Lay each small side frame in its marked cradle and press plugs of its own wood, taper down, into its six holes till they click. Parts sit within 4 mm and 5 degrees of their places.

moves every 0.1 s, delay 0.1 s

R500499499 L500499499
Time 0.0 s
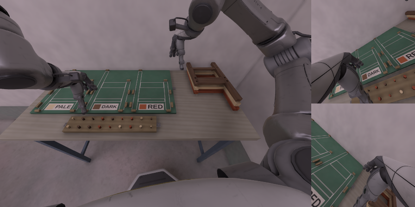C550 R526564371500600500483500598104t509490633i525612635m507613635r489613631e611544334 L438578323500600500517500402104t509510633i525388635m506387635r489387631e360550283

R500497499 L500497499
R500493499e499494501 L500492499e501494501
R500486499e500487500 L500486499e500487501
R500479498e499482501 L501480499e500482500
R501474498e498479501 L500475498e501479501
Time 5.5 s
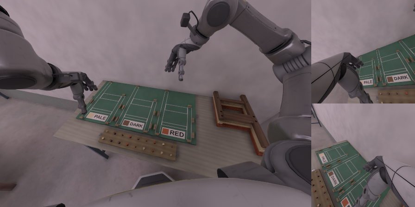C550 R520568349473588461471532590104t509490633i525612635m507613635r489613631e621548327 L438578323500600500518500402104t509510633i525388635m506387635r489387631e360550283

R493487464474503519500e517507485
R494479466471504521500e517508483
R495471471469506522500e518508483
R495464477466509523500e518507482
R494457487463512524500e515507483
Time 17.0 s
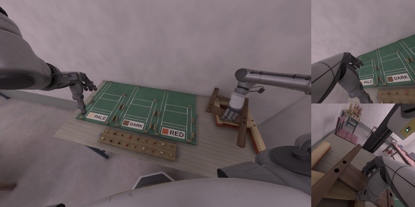C550 R612640345502600500439501421054t513514634i525584635m507585635r489585631e644549295 L437577323500600500518500402104t509510633i525388635m506387635r489387631e359550283

R448497501501525501500t504544487
R448498502501524501500t504544487
R448497502501524500500t504544487
R447498504501524500500t503544487
R448497505501524500500t503544487
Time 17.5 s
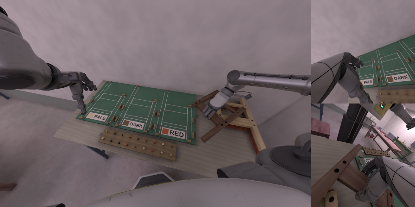C550 R588640347502600499413501450054t513514634i525584635m507585635r489585631e644549296 L437577323500600500518500402104t509510633i525388635m506387635r489387631e360550283

R449498506501524501500t503544487
R449498507501524500500t503544487e493505513
R450498509501525500500t503544487e492506516
R450497510501525500500t503544487e490509517 Le499501500
R451498510502524500500t503544487
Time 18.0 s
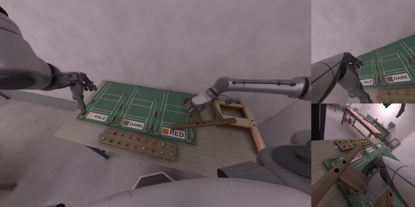C550 R562641351502600498400502492054t513514634i525584635m507584635r489585631e641552301 L437578323500600500518500402104t509510633i525388635m506387635r489387631e360551283

R450498511502524500500t503544487
R451497512501524500500t503544487
R452497513501524500500t503544487
R453498515502524500500t503544487
R454498516502524500500t503544487
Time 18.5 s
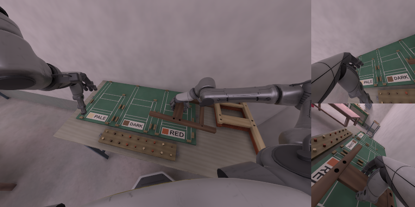C550 R535641358502600497408503539054t513514634i525584635m507584635r489585631e632569313 L437578323500600500518500402104t509510633i525388635m506387635r489387631e360551283

R455498517501524500500t503544487
R455498518501524500500t503544487
R456498519501524499500t503544487
R457498519501525499500t503544487
R458498520501525499500t503544487
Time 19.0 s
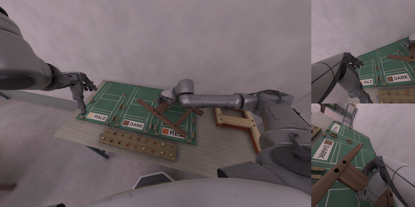C550 R513641368501600497433503574054t513514634i525584635m507584635r489585631e612590324 L437578323500600500518500402104t509510633i525388635m506387635r489387631e360550283

R459498520501524499500t503544487m499486497
R460498520501524499500t503544487
R461498520500524499500t503544487e441513519
R461498520500524500500t503544487e440508517
R462498520501524499500t503544487
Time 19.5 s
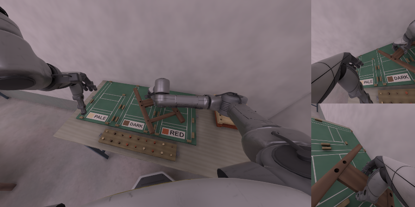C550 R495642378500600497467503594054t513514634i525584635m506584635r489585631e589598332 L437578323500600500518500402104t509510633i525388635m506387635r489387631e360550283

R462498519501524499500t503544486
R463499518500524499500t503544486
R467503516500523500500t503544487
R472509514501521500500t503544487
R482516509501514499500t503544487e463501497
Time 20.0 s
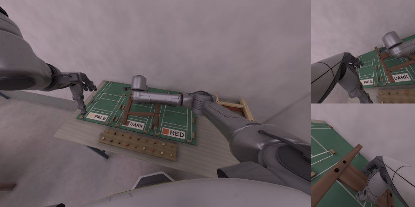C550 R476643388499600497509503600054t513514634i525584635m506584635r489585631e559601336 L438578323500600500518500402104t509510633i525388635m506387635r489387631e361550283

R492519503500507499500t503544487
R499516500t502544487
R501511499t502544487
R501505499t502544487
R500500499500500501500t502544486
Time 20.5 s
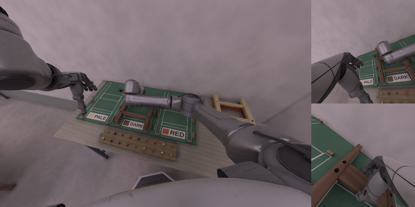C550 R471653391500600497523502597054t513514634i525584635m506584635r489585631e549604333 L438578323500600500517500402104t509510633i525388635m506387635r489387631e361550283

Rt502544486 L501499499
R501497499t502544487
R502497499499500500500t502544487
Rt502544487
Rt502544486 L503499499
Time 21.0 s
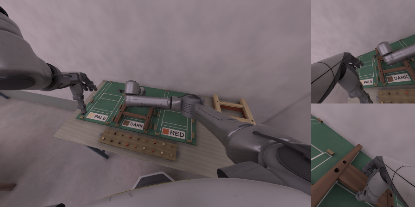C550 R471653391499600498523502597054t513514634i525584635m506584635r489585631e549604333 L438578323500600500518500402104t509510633i525388635m506387635r489387631e361550283

Rt502544486 L504498499
Rt502544487
R501498499498500501500t502544487
Rt502544487
R501497499499500500500t502544486
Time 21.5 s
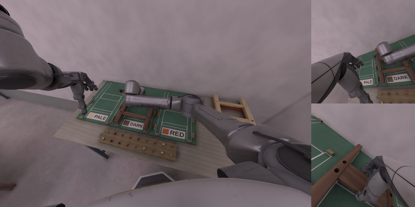C550 R471653391499600497523504597054t513514634i525584635m506584635r489585631e549604333 L438577323500600500518500402104t509510633i525388635m506387635r489387631e361550284

R501497499t502544486
R502499499500500500500t502544486
R502501499t502544486
R503502499500499500500t501544487
R502501499501499500500t501544487
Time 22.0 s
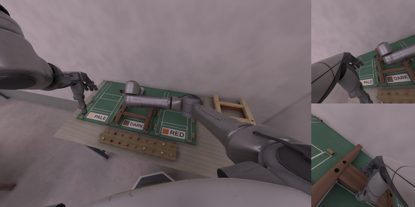C550 R471654391499600497523503597054t513514634i525584635m506584635r489585631e549604333 L438577323500600500518500402104t509510633i525388635m506387635r489387631e361550284

R502501499t501544487
R501501499t501544486
R501502499t501544486
R501502499t501544486r501495500
R502501499t501544487
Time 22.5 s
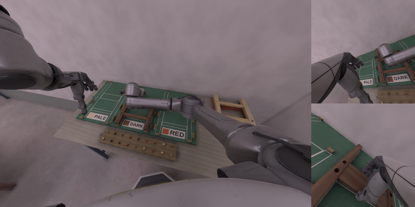C550 R471656391500600499522501598054t513514634i525584635m506584635r489585631e549605333 L438577323500600500518500402104t509510633i525388635m506387635r489387631e361550284

R501501499t501544487
R501501499t501544486m500486496r500494499 L502499498
R501501499499500500500t501544486
Rt501544486
Rt501544487
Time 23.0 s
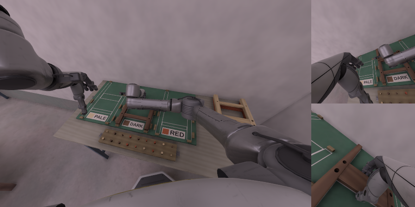C550 R471658391500600498522502598054t513514634i525584635m507584635r489585631e549606332 L438577323500600500518500402104t509510633i525388635m506387635r489387631e361550284

Rt501544487
Rt501544487
R501500499500500500500t500532493i499482497m500490498r500496500
R501499499t500510499i500495499m500497499r500499500
Rt500499500i500501500m500501500r500501500
hold
R501498499i500501500m500501500r500501500
R501495499t500500499m500501500r500501500
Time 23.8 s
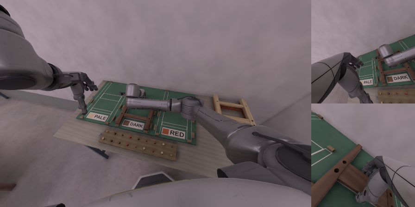C550 R471658391500600498522502598058t512512634i525586635m507586635r489586631e549606332 L438578323500600500518500402104t509510633i525388635m506387635r489387631e361550284

R501490499t500498500i500503500m500503500r500503500
R502478499500497500500t499494500i500507500m500506500r500506500e505490507
R506467497500492500500t499494500i500509500m500509500r500509500e515485511
R518462492500484500500t499494500i500510500m500510500r500511500e535485511
R531466486500477501500t499496500i500507500m500508500r499508500e554488508
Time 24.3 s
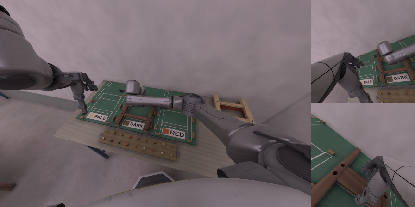C550 R473648390500600498514502599072t511506634i525595635m507594635r489594632e556601336 L438578323500600500517500402104t509510633i525388635m506387635r489387631e361550284

R544479481500473501500e569491501
R551491478499472500500i499500500m499500500r499500500
R554497477499472500500r500499500
R554499476499472500500t500501500i500499500
R553499476499472500500
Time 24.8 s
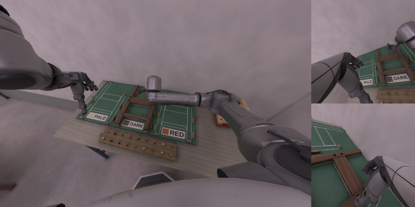C550 R493640382500600499471501596081t511502634i525599635m506599635r488600632e586597333 L438577323500600500517500402104t509510633i525388635m506387635r489387631e361550284

R553499476499472500500e569471476
R554499477499472501500
R554499477499472501500
R555499478499472500500
R555499479499472500500
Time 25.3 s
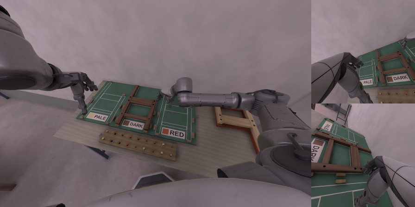C550 R519640370500600500429501570079t511503634i525599635m506599635r489599632e620583320 L438578323500600500517500402104t509510633i525388635m506387635r489387631e360551284

R555500480498472500500
R555500481498472500500
R555499483499472500500
R556499484499472500500
R556499485499472500500
